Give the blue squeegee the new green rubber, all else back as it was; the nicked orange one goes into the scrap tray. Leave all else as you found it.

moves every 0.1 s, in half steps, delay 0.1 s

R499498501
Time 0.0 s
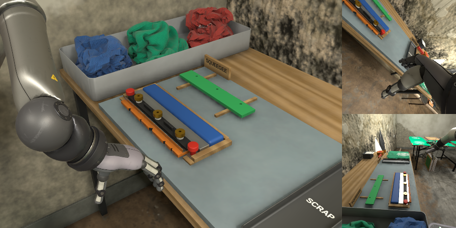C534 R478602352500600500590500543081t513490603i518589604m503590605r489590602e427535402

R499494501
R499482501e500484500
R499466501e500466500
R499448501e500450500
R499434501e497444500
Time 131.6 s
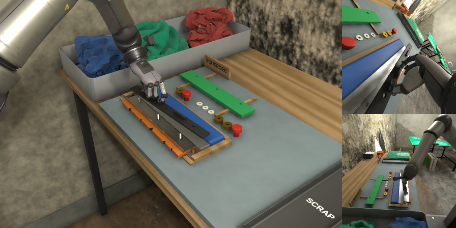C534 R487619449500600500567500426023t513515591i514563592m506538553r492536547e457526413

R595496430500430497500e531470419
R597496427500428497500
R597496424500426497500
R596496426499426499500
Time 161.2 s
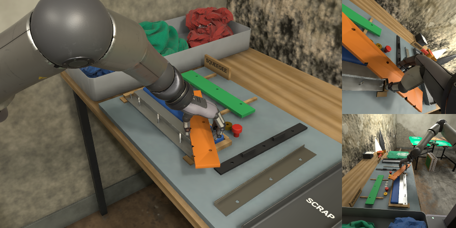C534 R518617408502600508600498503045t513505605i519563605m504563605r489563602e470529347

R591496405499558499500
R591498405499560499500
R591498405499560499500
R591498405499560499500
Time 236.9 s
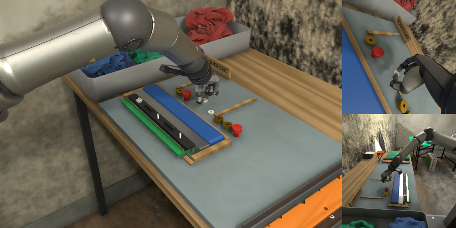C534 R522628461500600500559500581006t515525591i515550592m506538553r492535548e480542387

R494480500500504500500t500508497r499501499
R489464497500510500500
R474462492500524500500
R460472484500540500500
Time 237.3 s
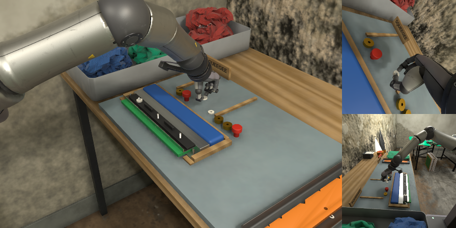C534 R521625460500600500562500579006t514525591i515550592m506538553r491536547e479540387

R450482474500554500500e418406580
R443488465499568499500e429426557
R433492458500580500500e447448529
R425496454501590499500
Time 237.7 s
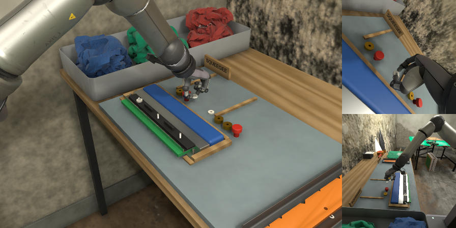C534 R513622456499600499582501557006t514525591i515550592m506538553r491536547e468526397

R415496452501598499500
R411498454500600500500
R411498454500598500500
R420500457500588500500
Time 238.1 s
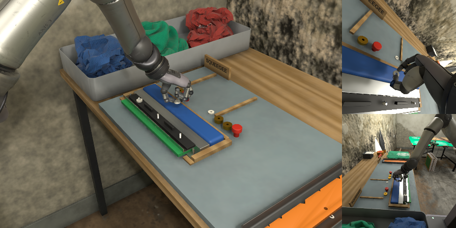C534 R500622448500600500600500507006t514525591i515550592m506538553r491536547e460520401

R431504462499576501500e478496526
R448510473499556501500e491504521
R469516484499536501500e499510518
R483516492e500510514
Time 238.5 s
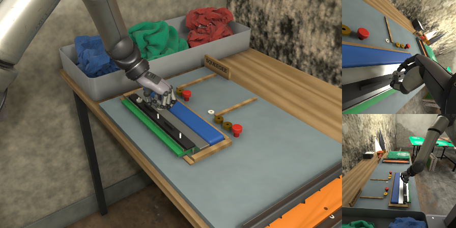C534 R490623443500600500594500467006t514525591i515550592m506538553r491536547e455518406

R491510497500508500500e502508507
hold
hold
hold
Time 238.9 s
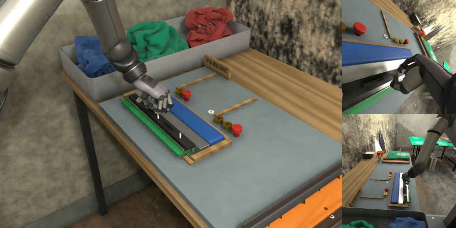C534 R488624442500600500592500462006t514525591i515550592m506538553r491536547e455520408

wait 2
R500502500
R501504499
R501506499
R500506500
R500508500
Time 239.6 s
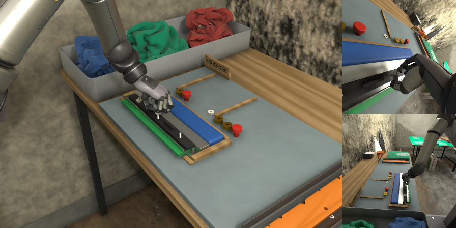C534 R489625442500600500592500462006t514525591i515550592m506538553r491536547e456520408

R497510500
R497510500
R499514499
R500512500
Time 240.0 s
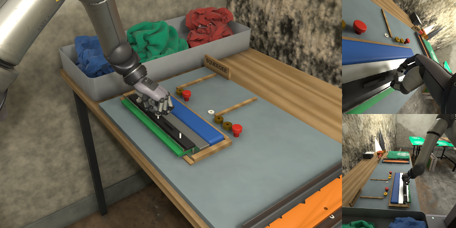C534 R488626442500600500593500462006t514525591i515550592m506538553r491536547e456521409

R500510500t501506497i501495498
Rt500502499i500498499
Rt500499500i500501500
Rt500498500i500503500
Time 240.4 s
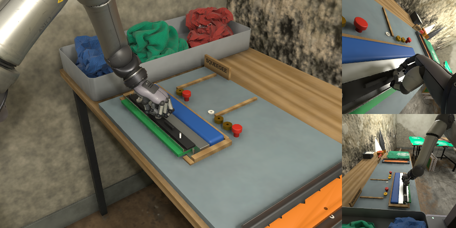C534 R489628442500600500593500462006t514525591i515550592m506538553r491536547e456522410

Rt500496500i500504500
Rt500495500i499507500m500500501r500500501
Rt500498500i499505500m500499504r500499504
Rm500500505
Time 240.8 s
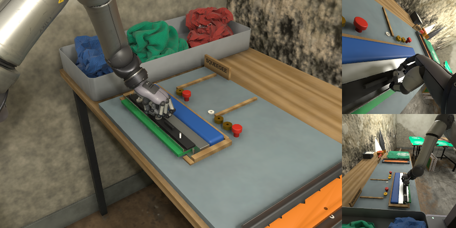C534 R489629442500600500593500462012t514521591i515554592m506538553r491536547e456522410

Rt500502500m500500505r501499504
R497498500m500500505r501499504
R497494500r500499504
R497488500m500499503
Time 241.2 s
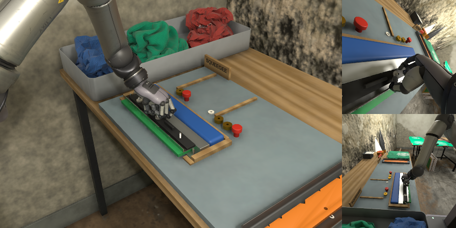C534 R489628442500600500593500462013t514522591i514557592m506537559r492535552e456522410

R499482501r500500502
R499478501r500500501
R499476501
R497480500
